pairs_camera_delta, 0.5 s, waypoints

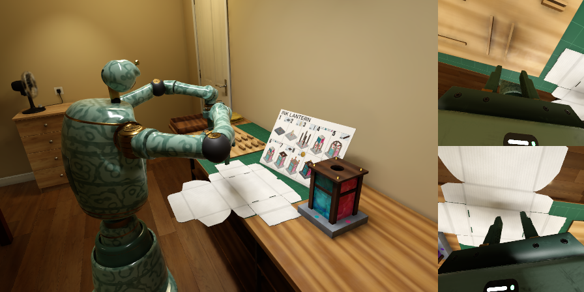R 19 62 1195, 5 92 38, -67 -25 70, 39. L -40 -92 1574, 4 92 38, 47 32 -82, 39. Base. Camera 660, -6 -92 -39

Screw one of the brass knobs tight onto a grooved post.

R: position x=+0 y=+0 z=+1 | L: position x=+0 y=+0 z=+1 | base forward=+15 left=+12 turn_left=-0.1
